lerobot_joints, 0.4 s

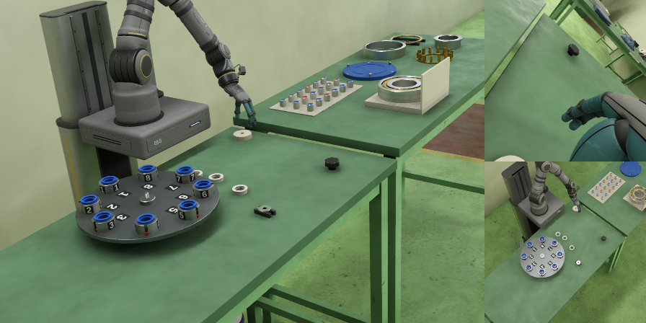R joints -108 26 -37 133 -41 35 130, 252 253 72, 1 0 -100, 94 -34 1, 74, tips 12 -4 105, 20 83 106, 5 83 105. Torso joints 592. Base. Camera 1504 -1183 783, -61 68 -41, 77 63 -9
{"j1.pos": -107.9, "j2.pos": 25.7, "j3.pos": -36.6, "j4.pos": 133.4, "j5.pos": -41.0, "j6.pos": 35.3, "j7.pos": 129.5, "grip.pos": 92, "thumb_x.pos": 12.3, "thumb_y.pos": -3.7, "thumb_z.pos": 104.7, "index_x.pos": 19.7, "index_y.pos": 83.0, "index_z.pos": 105.5, "middle_x.pos": 5.4, "middle_y.pos": 82.6, "middle_z.pos": 105.2, "t1.pos": 591.6, "forward.pos": 0.0, "left.pos": 0.0, "turn_left.pos": 0.0}

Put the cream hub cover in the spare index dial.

{"j1.pos": -110.5, "j2.pos": 30.0, "j3.pos": -32.7, "j4.pos": 133.7, "j5.pos": -43.2, "j6.pos": 31.6, "j7.pos": 135.0, "grip.pos": 91, "thumb_x.pos": 12.4, "thumb_y.pos": -3.4, "thumb_z.pos": 104.9, "index_x.pos": 19.5, "index_y.pos": 82.6, "index_z.pos": 105.1, "middle_x.pos": 5.3, "middle_y.pos": 82.0, "middle_z.pos": 105.5, "t1.pos": 591.7, "forward.pos": 0.0, "left.pos": -0.1, "turn_left.pos": 0.0}
